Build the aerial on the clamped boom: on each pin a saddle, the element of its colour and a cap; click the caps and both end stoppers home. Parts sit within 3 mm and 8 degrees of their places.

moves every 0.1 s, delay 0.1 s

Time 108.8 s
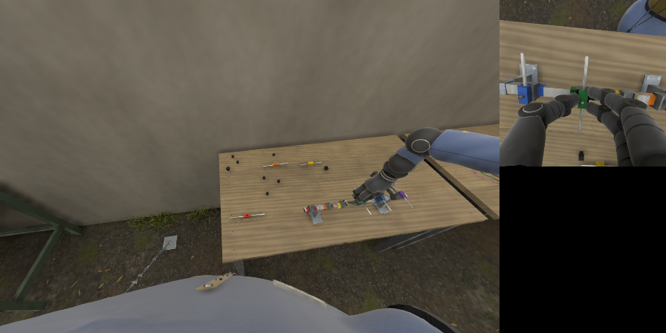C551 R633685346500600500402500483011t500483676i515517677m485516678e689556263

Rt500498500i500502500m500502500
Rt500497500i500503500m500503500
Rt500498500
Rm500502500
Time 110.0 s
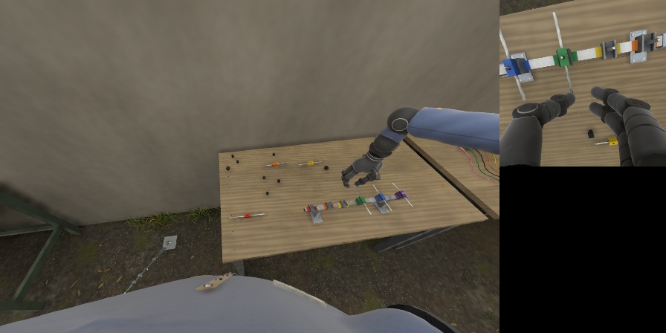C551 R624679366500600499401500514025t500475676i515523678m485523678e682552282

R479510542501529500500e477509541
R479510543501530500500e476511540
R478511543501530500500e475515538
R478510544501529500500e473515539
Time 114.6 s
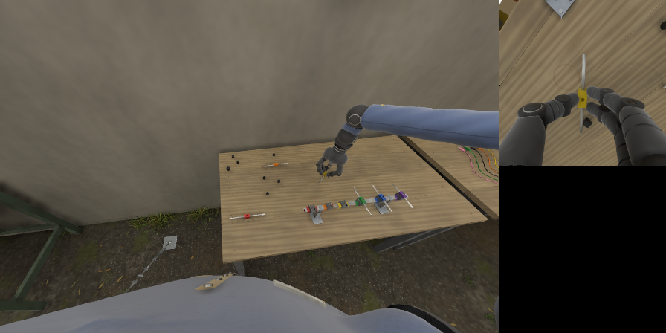C551 R603689386500600501422499563011t500482676i515516678m485516678e665561309

R508480450499470500500e523484466
R507480451499470500500e522487465
R507480451499470500500e521488464
R507481451499470500500
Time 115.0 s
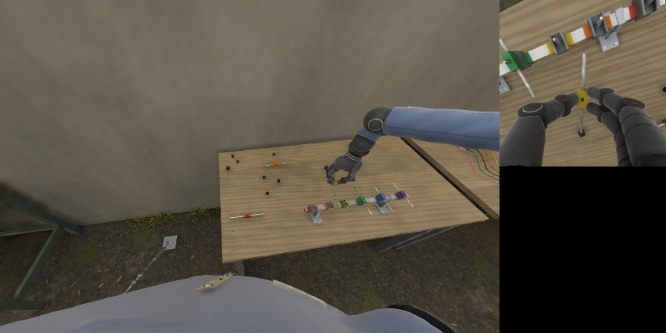C551 R607680366500600501403500523011t500482676i515516678m485516678e675553295

R507481452499472500500
R506485458499480499500
R505488466499488499500
R503495476499494500500
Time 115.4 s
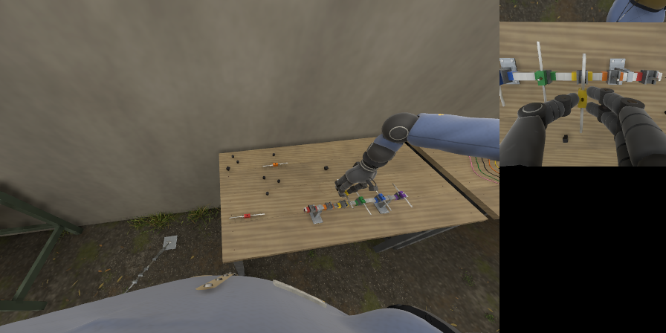C551 R610674348500600501401500489011t500482676i515516678m485516678e683551279

R501502485
R500506493
R499506498499500500500e500502500
R499504499e499501501
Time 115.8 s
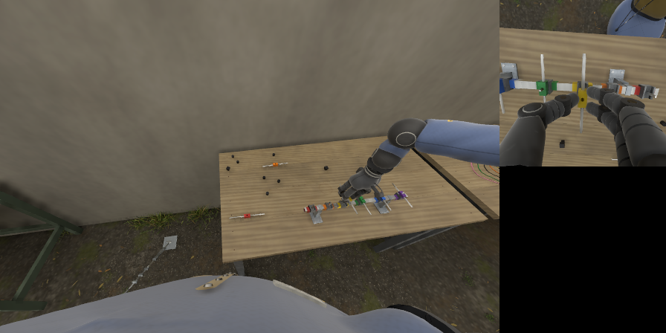C551 R611675342500600500401500486011t500482676i515516678m485516678e686552274

R498502499
hold
R499499500
hold
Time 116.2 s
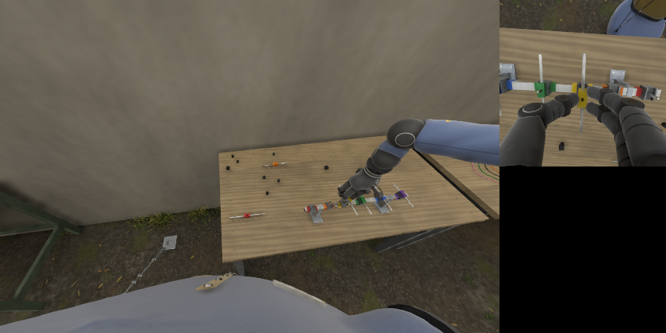C551 R611675342500600500401500486011t500482676i515516678m485516678e685551274

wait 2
R499499499
R499500499500501500500
R499502499500502500500
R499502500
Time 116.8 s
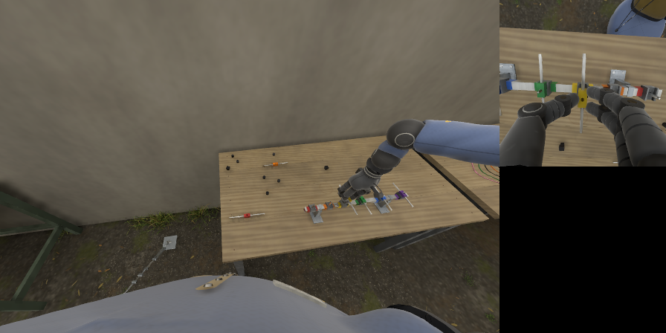C551 R611676342500600500401500486011t500482676i515516678m485516678e685551274

R499502499
R499502499
R498503499
R498503499
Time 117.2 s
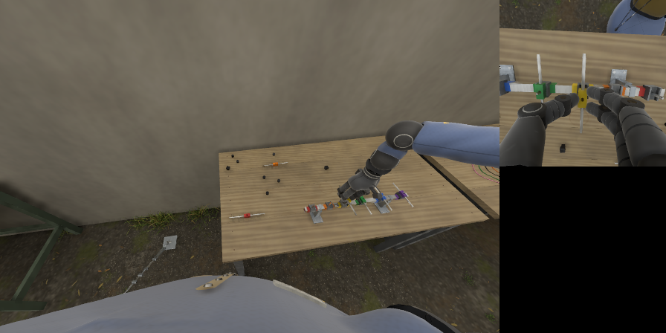C551 R611677343500600500401500487011t500482676i515516678m485516678e685552275

R499504499
R499504499
R499504499
R499504499
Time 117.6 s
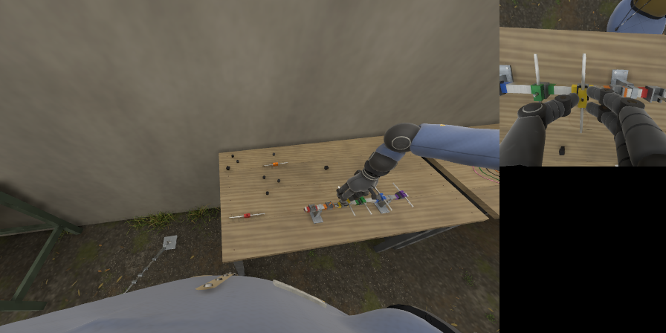C551 R611680342500600500401499487011t500482676i515516678m485516678e685553275

R499505499
R499505499
R499504499
R499504499
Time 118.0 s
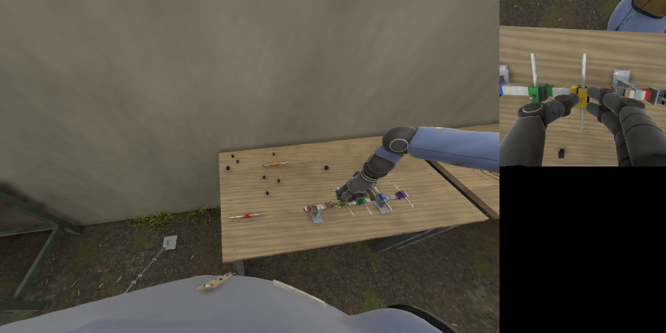C551 R611682342500600500401500487011t500482676i515516678m485516678e685555276

R499503500
hold
hold
R499499499m500494498
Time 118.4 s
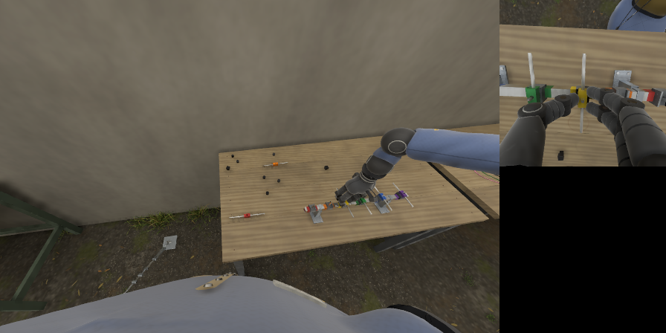C551 R611684343500600500401499487011t500482676i515516678m485516678e685555276

Rt500504498i500497499m500497499
Rt500499500i500501500m500501500
Rt500498500i500502500m500502500
Rt500497500i500503500m500503500
hold
Rt500499500i500501500m500501500
R497491500t500497500i500505500m500503500e499495501
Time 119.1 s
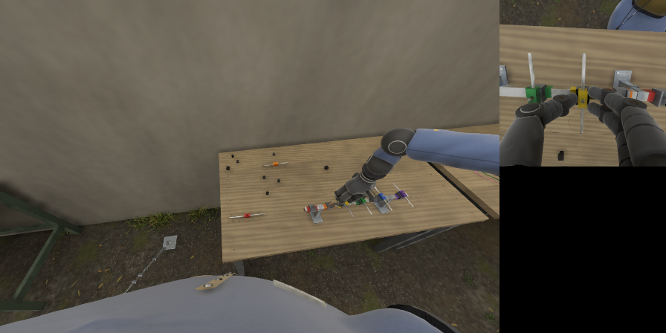C551 R611684342500600500401500487018t500479676i515519678m485520678e685555276

R496480501t500497500m500503500
R486476513500503499500t500497500m500503500
R471482530500508499500
R459492545500515500500e471497556
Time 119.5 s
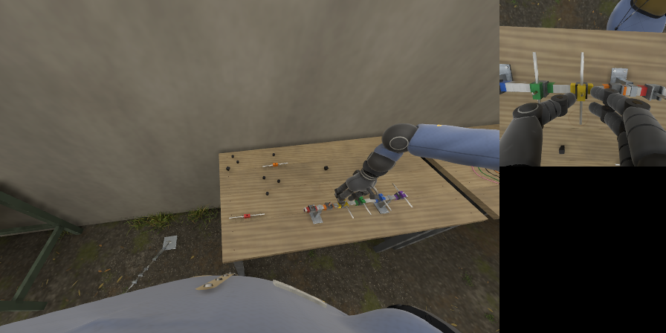C551 R609679345500600500401500489024t500476676i515523678m485522678e684553278

R455503549500523500500e468502558
R455508548500528500500e465509556
R457509546500530500500e465512551
R457512545501530500500e464515548
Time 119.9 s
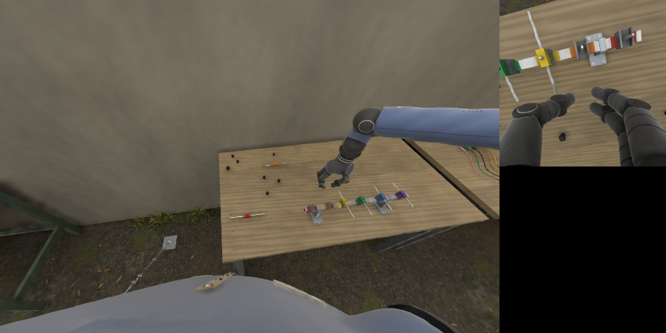C551 R592679364500600499402500519025t500475676i515524678m485523678e670552302

R456511546502530500500e461515547
R456512546501530500500e458516545
R456512546501530500500e458517540
R456512547501530500500
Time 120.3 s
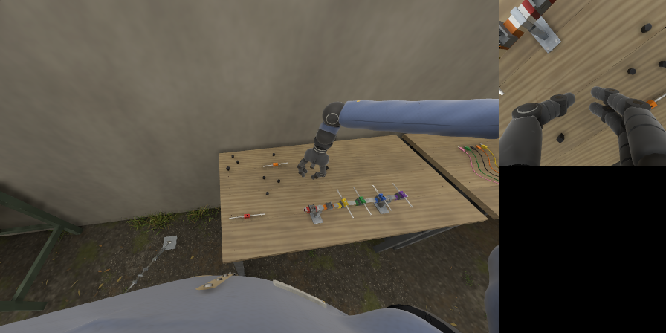C551 R574685384500600499419501559025t500475676i515524678m485523678e653558323

R457511546502529500500
R457512546502529500500
R457511547502530500500e451520531
R459511544501526500500e449518529
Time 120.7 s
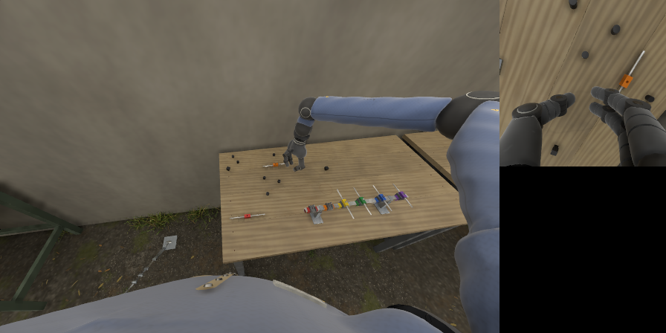C551 R556691403500600499452501588025t500475676i515524678m485523678e633567338

R462511541501520500500e452517524
R471510531501513500500e460515518
R482512519e474513510
R492511509502501500500e486510505
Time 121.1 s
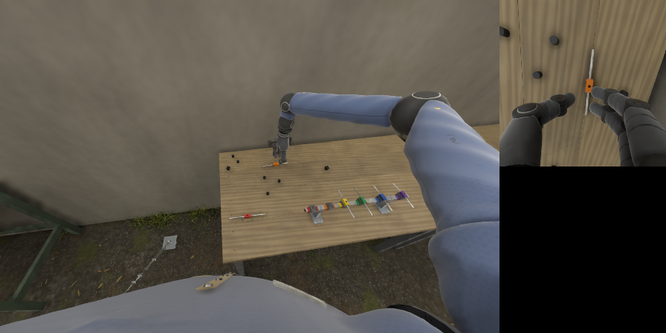C551 R541695420500600498481502598026t500475676i515524678m485523678e613572349

R498510503
R499506500
R499504499
R499502499
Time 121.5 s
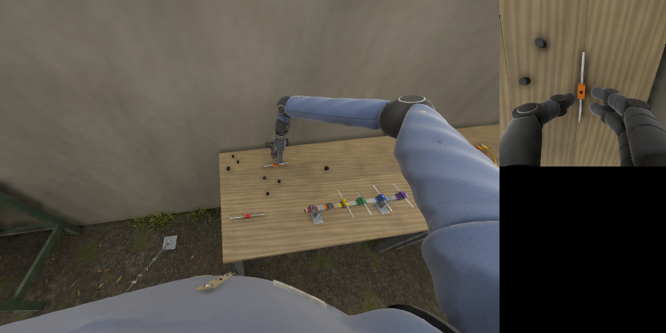C551 R539700423500600500482500598026t500475676i515524678m485523678e610576350

R499501499
hold
hold
hold
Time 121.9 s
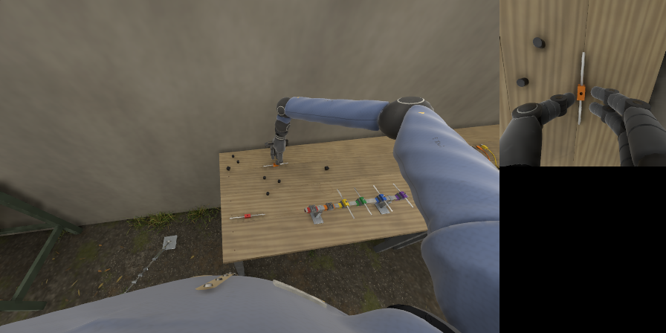C551 R539701423500600500482500598026t500475676i515524678m485523678e610576350

hold
R499502498
R500506497
R500512497
R500515499t500504500i500496500m500496500
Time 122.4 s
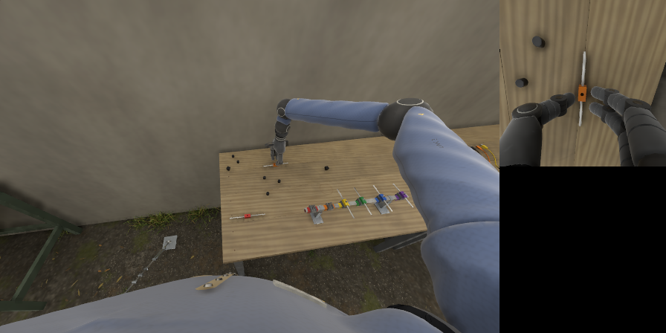C551 R539703422500600500482500598026t500475676i515524678m485523678e610577350

R499513499i500495500
R499508499t500505500i500495500m500496500
R499504499t500504500i500495500m500495500
Rt500504500i500495500
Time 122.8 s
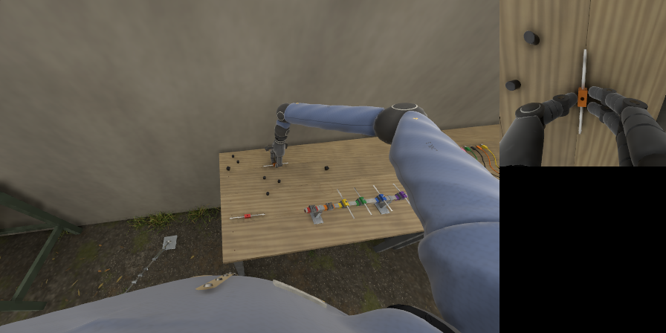C551 R539709422500600500482500598015t500481676i515518678m485518678e609581350

Rt500504500i500495500m500495500
Rt500502499i500499499m500499499
Rt500505497i500497498m500497498
R499499499t500509496i500494497m500494497
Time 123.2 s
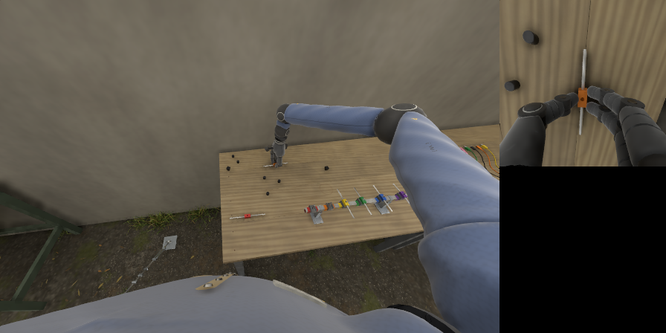C551 R539709422500600500482500598013t500481677i515517678m485517678e609581350

R499497498i500493498m500493498
R501489496i500493498
R504481491500499500500
R514476476500493500500e525483492
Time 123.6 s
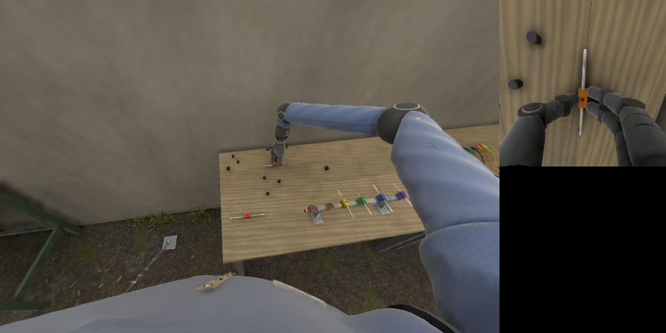C551 R540707421500600500482500598011t500482676i515516678m485517678e610580349

R524475461500485500500
R530476454500478500500
R530479452499474500500
R529481452499472499500e539480477
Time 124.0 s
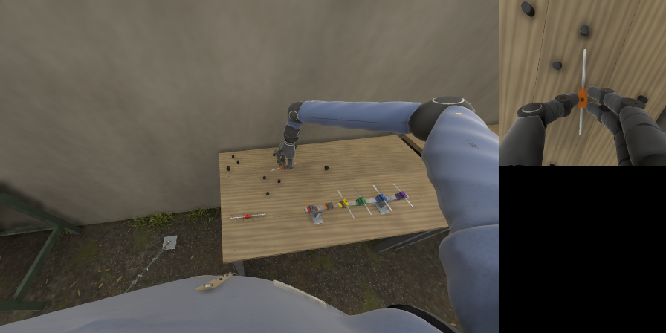C551 R550697406500600501459499591011t500482676i515516678m485517678e626572343

R528482453499472499500e537479476
R528481453499471500500
R529482453498472500500
R529481453499472499500
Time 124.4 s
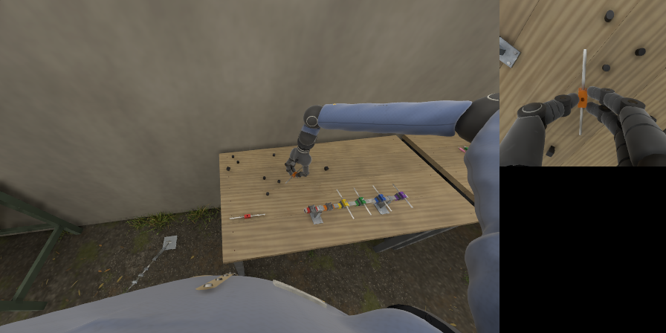C551 R562690387500600501426499567011t500482676i515516678m485517678e643564331

R529481453499471499500e536482468
R529481453499471500500e535482464
R529481452498472500500
R529481453498472499500
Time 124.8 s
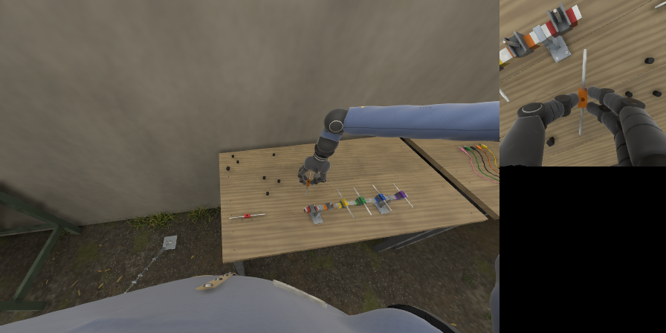C551 R576682365500600501404499527011t500482676i515516678m485517678e662555313

R529482453499472499500
R527483456499475500500
R525484458499479500500e527491457
R520488466499486499500
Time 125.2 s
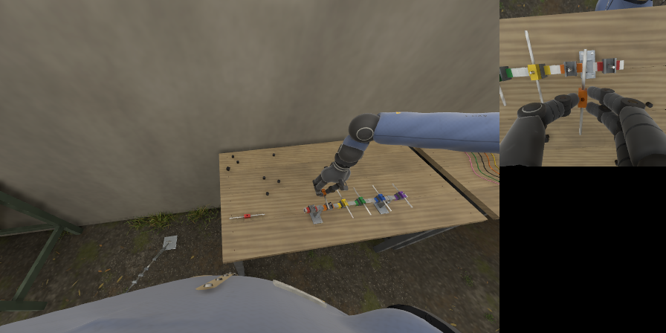C551 R587676349499600501400500494011t500482676i515516678m485517678e672552300

R514492476499494499500
R508499486
R504505492
R501507496
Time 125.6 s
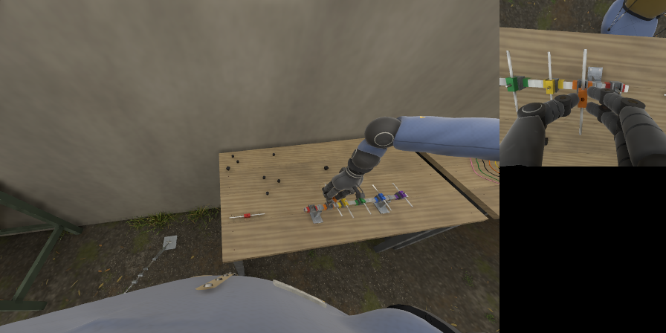C551 R593673340500600500401500486011t500482676i515516678m485517678e679549289

R500505498
R499503499
R498502499
hold
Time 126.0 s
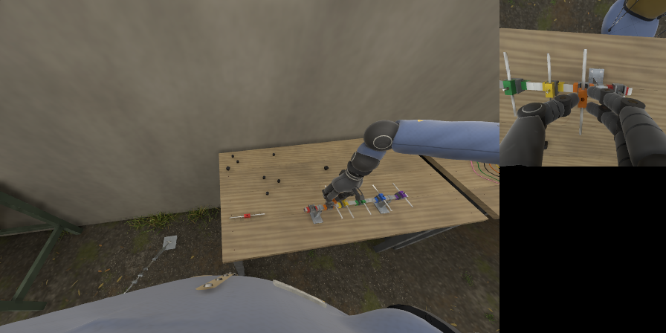C551 R593676340500600500401500486011t500482676i515516678m485517678e679551288

R499500499
hold
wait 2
R498499500
R497500500
